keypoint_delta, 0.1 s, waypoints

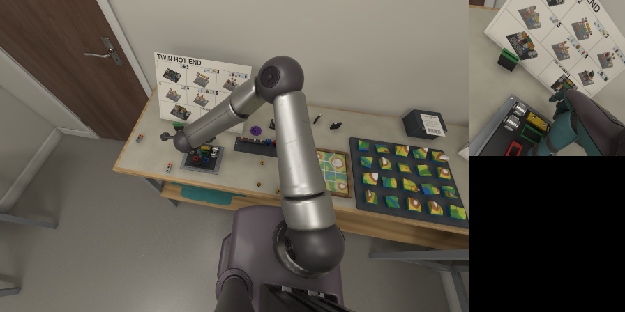R -131 743 449, 8 100 -1, 21 -1 98, 69, tips 17 -10 124, 15 105 124, 7 43 74, -10 40 66, -21 40 59. Base. Camera 790, 0 88 47, 100 0 0

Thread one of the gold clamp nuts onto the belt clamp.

R500501500499500495501500504t498497499i500500500m500500500r500500499l500499501
